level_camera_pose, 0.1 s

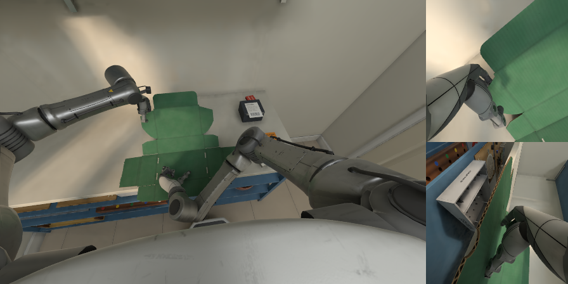R -177 673 281, 17 51 84, -98 -1 21, 75, tips 9 -11 133, 11 112 133, 6 47 80, -11 43 71. L -318 549 504, 5 92 -38, 13 -38 -91, 28, tips 15 -20 122, 16 -82 123, 6 -47 81, -11 -44 72. Base. Head -8 56. Camera 1479, 0 83 56, 100 0 0
R456668320517551584402499521075t500500500i500500500m500500500r500500500 L420637376505592462513462409028t500500500i500500500m500500500r500500500 B500500500 E500500

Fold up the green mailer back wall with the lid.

R456672320518553583402500522060t501506502i522500502 L421630369505592461512461409027i500502499 E500499
